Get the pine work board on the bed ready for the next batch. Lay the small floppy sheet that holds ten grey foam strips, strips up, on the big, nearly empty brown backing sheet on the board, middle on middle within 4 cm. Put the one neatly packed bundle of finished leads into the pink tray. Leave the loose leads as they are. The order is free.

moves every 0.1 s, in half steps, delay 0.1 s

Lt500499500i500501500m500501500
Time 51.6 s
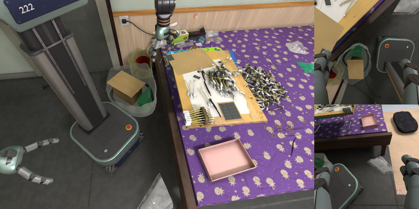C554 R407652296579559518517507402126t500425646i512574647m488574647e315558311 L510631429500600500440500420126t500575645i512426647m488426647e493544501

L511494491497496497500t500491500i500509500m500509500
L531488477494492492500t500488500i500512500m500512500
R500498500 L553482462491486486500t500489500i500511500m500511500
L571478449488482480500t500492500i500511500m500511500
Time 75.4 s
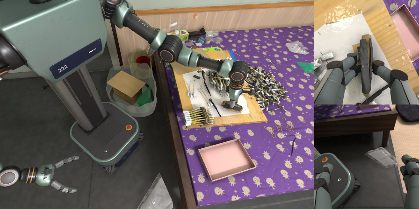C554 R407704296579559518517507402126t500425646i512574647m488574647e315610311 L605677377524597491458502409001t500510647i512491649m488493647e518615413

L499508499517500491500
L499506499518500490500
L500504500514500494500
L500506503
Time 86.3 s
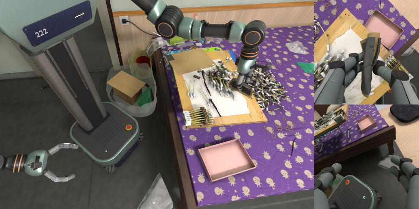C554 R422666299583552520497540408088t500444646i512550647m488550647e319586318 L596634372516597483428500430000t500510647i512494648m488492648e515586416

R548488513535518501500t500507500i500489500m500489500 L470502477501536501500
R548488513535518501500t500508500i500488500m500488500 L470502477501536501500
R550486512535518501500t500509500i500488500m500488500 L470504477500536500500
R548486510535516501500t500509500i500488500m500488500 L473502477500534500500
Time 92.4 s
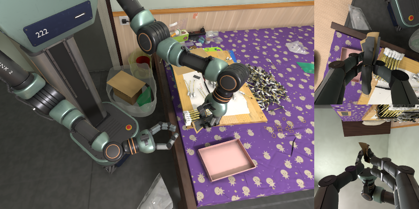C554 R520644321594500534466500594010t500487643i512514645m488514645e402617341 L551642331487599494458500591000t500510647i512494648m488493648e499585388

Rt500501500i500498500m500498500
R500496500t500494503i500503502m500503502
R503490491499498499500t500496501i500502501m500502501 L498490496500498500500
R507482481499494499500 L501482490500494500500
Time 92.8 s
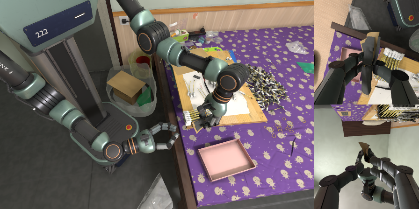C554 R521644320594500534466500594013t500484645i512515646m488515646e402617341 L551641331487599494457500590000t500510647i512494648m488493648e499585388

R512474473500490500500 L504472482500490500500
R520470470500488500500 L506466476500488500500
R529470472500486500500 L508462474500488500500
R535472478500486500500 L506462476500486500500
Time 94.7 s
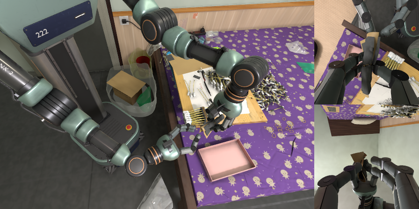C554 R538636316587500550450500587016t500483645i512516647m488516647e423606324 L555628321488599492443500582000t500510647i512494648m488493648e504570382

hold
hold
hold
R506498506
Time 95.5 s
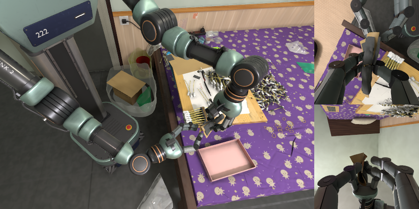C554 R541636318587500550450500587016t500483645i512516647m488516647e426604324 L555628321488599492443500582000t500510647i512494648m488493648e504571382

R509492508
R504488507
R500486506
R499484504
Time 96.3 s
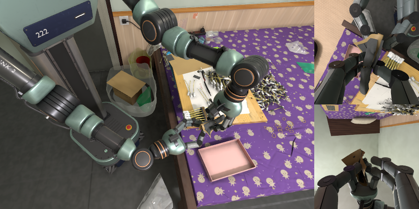C554 R543631319587500550450500587016t500482645i512516647m488516647e425605326 L555628321488599491443500582000t500510647i512495648m488491649e504571382

hold
R497494500
Rt500501501
hold
Rt500504500i500496500m500496500
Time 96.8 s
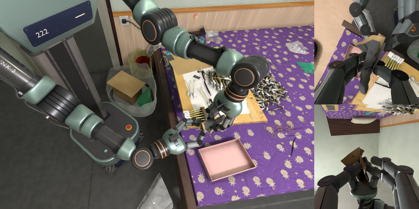C554 R543631319587500550450500587015t500483646i512516647m488516647e425605326 L555628321488599491443500582000t500510647i512495647m488491649e504571382

R500496500t500507499i500495500m500495500
R501494499i500495500m500495500
R500494497t500506500i500495500m500495500
R499494499t500505500i500495500m500495500
R499494499t500506500i500495500m500495500
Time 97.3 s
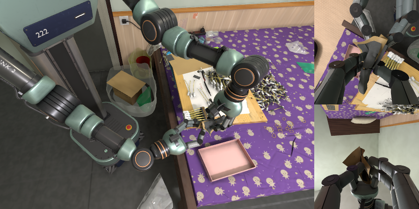C554 R543631319587500550450500587004t500489646i512510647m488510647e426605326 L555628321488599491443500582000t500510647i512495647m488491649e504571382

Rt500507500i500494500m500494500
Rt500507499i500494500m500493500
Rt500503498i500494499m500493499
R500496503t500511495i500494497m500493496
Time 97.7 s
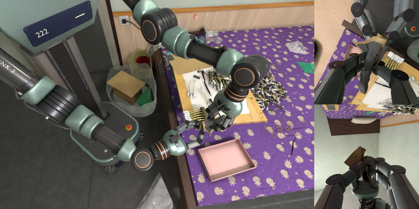C554 R543630318587500550450500587000t500491648i512506648m488507648e426604325 L555628322488599491443500582000t500510647i512495647m488491649e504571382

Rt500522489i500487493m500485492
Rt500530483i500480489m500479488
Rt500531481i500479488m500477487
L496500502
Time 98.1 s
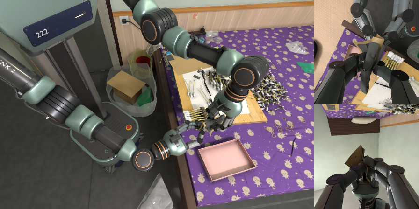C554 R543630318587500550450500587000t500493646i512502646m488505647e426604325 L555628322488599492443500582000t500511647i512495647m488491649e504571382

hold
Lt500492497i500505498m500507497
Lt500500498i500496499m500499497
Lt500511499i500484500m500489498
Lt500516499i500480500m500484499
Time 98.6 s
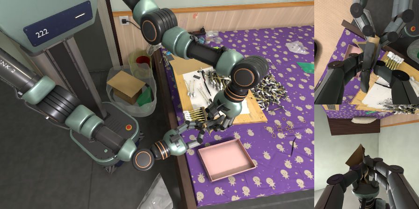C554 R544630318587500549451500587000t500494646i512502646m488505647e426604325 L555628322488599492443500582007t500514646i512491647m488489647e504571382

Lt500515499i500483500m500485500
Lt500511499
Lt500504500
Lt500499500
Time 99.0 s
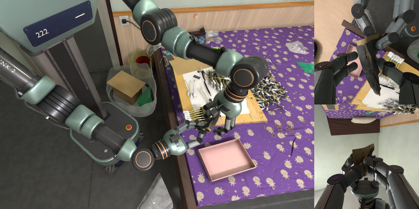C554 R543630319587500550450500587000t500495646i512502646m488505647e426604325 L555628321488599492443500582037t500529645i512475647m488475647e504571382

L497494503t500498500
L499488504
L502478504
L503466506
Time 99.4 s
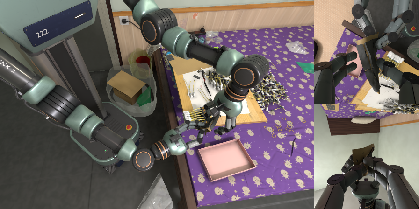C554 R543630318587500550450500587000t500495646i512502646m488505647e426604325 L555627322488599492443500582037t500528645i512474647m488474647e504571382

L504458507
L504452507
L504454507
L503460506
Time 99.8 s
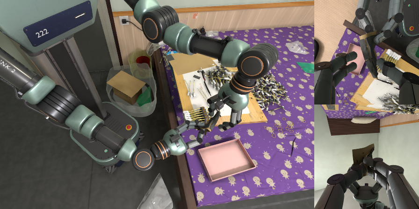C554 R543630318587500550450500587000t500495646i512502646m488505647e426604325 L557618323488599491443500582037t500528645i512474647m488474647e505568382

L500474506
L499486504
hold
hold
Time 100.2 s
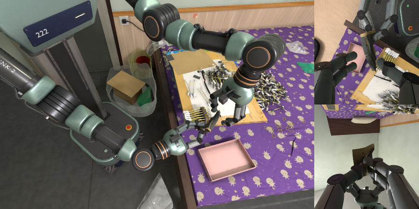C554 R543630318587500550450500587000t500495646i512502646m488505647e426604325 L557615323488599492443500582037t500528645i512474647m488474647e506567382

R497496500481500488500 L492490503504500496500t500498500i500503500m500503500
R497496500458500477500 L485482505508500488500t500495500i500505500m500506500
R497496500434500462500 L476474508511500483500i500505500
R496498502415500453500 L475472509512494484500t500495500i500504500m500504500
R497498503405500446500 L480480506510466490500t500497499m500503499
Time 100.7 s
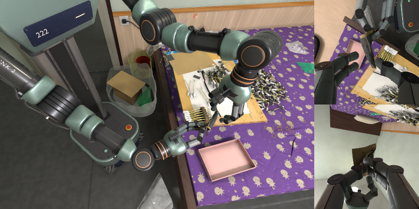C554 R543630318587500550453530583000t500495646i512502646m488505647e426604325 L555612324495600496443500582029t500524645i512478647m488478647e502571381

R497498503405500446500 L490492504504432496500t500498500m500501500
R499496501405500446500 L499500504501408499500
R499498501402500446500 L500498503500396500500
R499498501402500446500 L499496501500392500500
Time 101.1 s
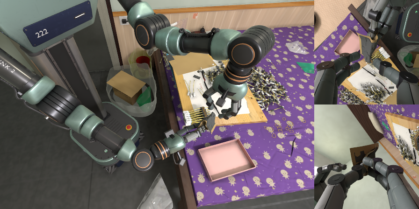C554 R543630318587500550481592534000t500496645i512501645m488505647e426604325 L553610325500600500410500544023t500521645i512480647m488480647e499573379

R499498501404500444500t500526483 L497496500500392500500
R499496501402500443500i500482490 L497496500500390500500
R497496500404500444500 L499498501500390500500
R496496502402500446500 L497500503500390500500
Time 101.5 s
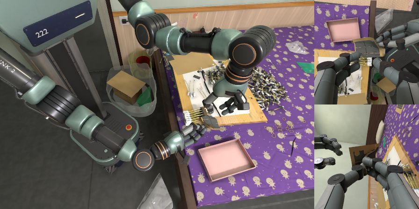C554 R543630318587500550515596475000t500497645i512500645m488505647e426604325 L553609324500600500402500478023t500521645i512480647m488480647e499573379

R497498503405500446500 L497498503500392500500
R497496503407500447500 L497498503500392500500
R499496501410500447500 L499498501500392500500
R499498501423500457500 L499498501500402500500
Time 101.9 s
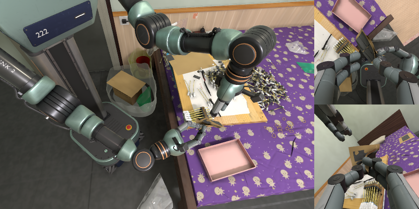C554 R543630318587500550546540421000t500497645i512500645m488505647e426604325 L553609325500600500454500411023t500521645i512480647m488480647e500573379

R499498501440500465500 L499498501500418500500
R497496500466500481500 L497498503501452499500
R497496500486500492500 L497498503501480499500
hold
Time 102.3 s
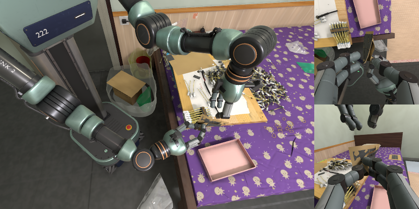C554 R543630318587500550550500413000t500497645i512500645m488505647e426604325 L553610325500600501500501400023t500521645i512480647m488480647e499573379

R497498503
hold
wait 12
Rt500522487i500486492m500480490 L504510496499514499500t500499500i500501500m500502500
Rt500520488i500487493m500482491 L511524491497526500500t500495499i500504499m500505499
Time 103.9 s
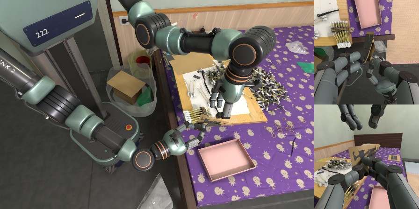C554 R543630318587500550550500413000t500497645i512500645m488505647e426604325 L553609325500600501500501400023t500521645i512480647m488480647e499573379

Rt500518490i500489494m500484492 L510532496497532500500t500499500i500501500m500502500
Rt500517491i500490495m500485493 L504532504499530499500t500494498i500505498m500505498
Rt500516491 L500532508499520499500t500499500i500502500m500501500
Rt500515492i500491496m500486494 L497526509500508500500t500497499i500503499m500503499
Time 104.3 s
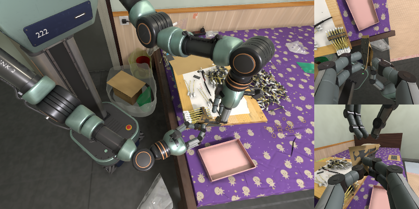C554 R543630318587500550550500413000t500497645i512500645m488505647e426604325 L555617324500600499478499402015t500516644i512484646m488484646e500574380

L499520507t500493498i500505499m500506499
Ri500492496m500487494 L499514507t500500501i500500501m500500501
L500512508t500496499i500503499m500503499
Rt500514493 L499512507t500505502i500497501m500496501
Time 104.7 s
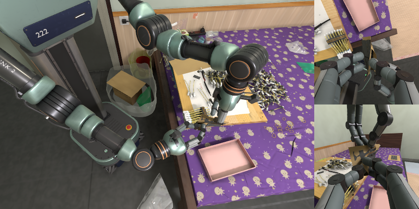C554 R543630318587500550550500413000t500497645i512500646m488505647e426604325 L556621325500600500477499403009t500513644i512486646m488487646e500576381

L497510506
L497510503t500505502
Lt500504502
Lt500503501
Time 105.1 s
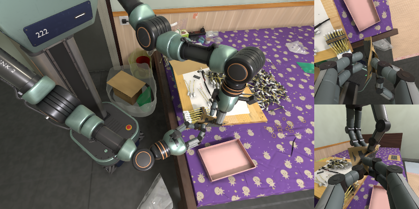C554 R543630318587500550550500413000t500497645i512500646m488505647e426604325 L556623326500600499477499403015t500516645i512485646m488484646e500577382

hold
Lt500501500
Lt500495500i500503500m500504500
Li500504500
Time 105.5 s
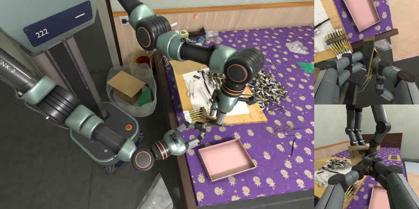C554 R543630318587500550550500413000t500497645i512500646m488505647e426604325 L556624326500600499477499403017t500518646i512484646m488484646e500577382

L497500503t500494499m500505500
L497502500t500494499i500504500m500505500
L497504500t500494499i500504500m500505500
L497502500t500495500i500504500m500505500
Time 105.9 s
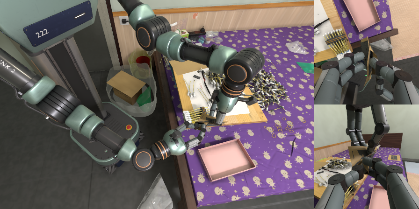C554 R543630318587500550550500413000t500497645i512500646m488505647e426604325 L556624325500600499477499403006t500512646i512489646m488490647e500576382

Lt500495500i500504500m500505500
R497496500 Lt500495500i500504500m500505500
Lt500494500i500504500m500505500
Lt500498499i500505500m500506500
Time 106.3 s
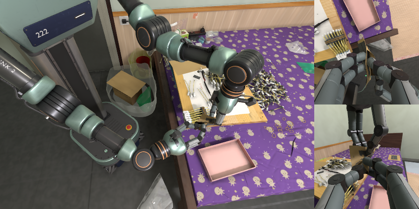C554 R543630318587501550550500413000t500497645i512500646m488505647e426604325 L556624325500600499477499403000t500509646i512492647m488494647e500576382

Li500506499
Li500507499
Lt500493497i500503498m500504497
Lt500487495i500506497m500508496
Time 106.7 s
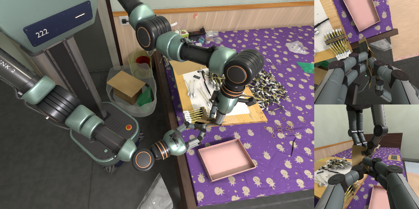C554 R543630318587501550550500413000t500497645i512500646m488505647e426604325 L556624325500600499477499403000t500511647i512495647m488497648e500576382

Lt500482492i500510495m500511494
Lt500482492i500511495m500513494
hold
Lt500483492
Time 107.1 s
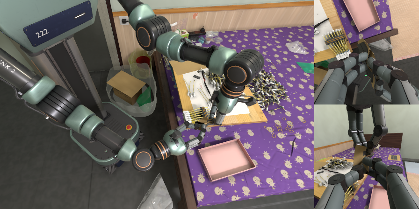C554 R543630318587500550550500413000t500497645i512500646m488505647e426604325 L556624325500600499477499403000t500508646i512495647m488497647e500576382

hold
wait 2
L497500506
L496500510
L496500513
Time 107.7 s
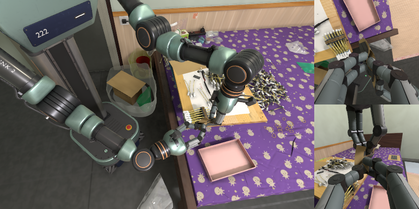C554 R543630318587500550550500413000t500497645i512500646m488505647e426604325 L556625326500600499477499403000t500508646i512495647m488497647e499577382

L496498516i500511495
L498498514
L498498514
L498498514
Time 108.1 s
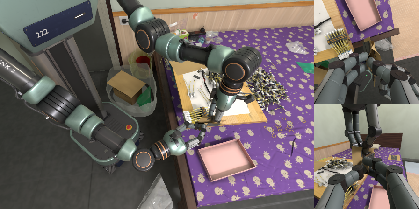C554 R543630318587500550550500413000t500497645i512500646m488505647e426604325 L555625328500600499477499403000t500508646i512496647m488497647e499580383

L496498516
L496498513
L496498513
L496498513
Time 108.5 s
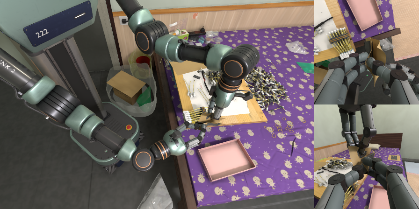C554 R543630318587500550550500413000t500497645i512500646m488505647e426604325 L555625331500600499477499403000t500508646i512496647m488497647e498583385

L498498514
L498498514
L498498514
L496498513
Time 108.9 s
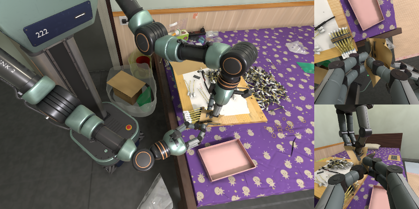C554 R543630318587500550550500413000t500497645i512500646m488505647e426604325 L555625334500600499477499403000t500508646i512496646m488497647e497585386

L496498513
L498498514
L498498514
hold
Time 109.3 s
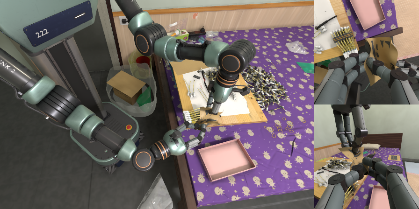C554 R543630318587500550550500413000t500497645i512500646m488505647e426604325 L555625336500600499477499403000t500508646i512496647m488497647e497587388

L497498506
hold
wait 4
L500498500
hold
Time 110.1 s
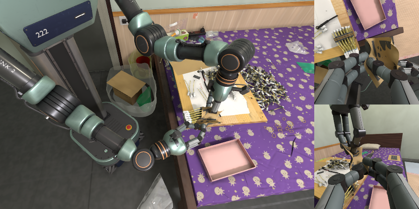C554 R543630318587500550550500413000t500497645i512500646m488505647e426604325 L555625336500600499477499403000t500508646i512496647m488497647e497587388

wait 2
Rt500511494i500494497m500489495
Rt500500497i500505499m500500497
Rt500485500i500517501m500513499
Rt500480501i500516501m500518500
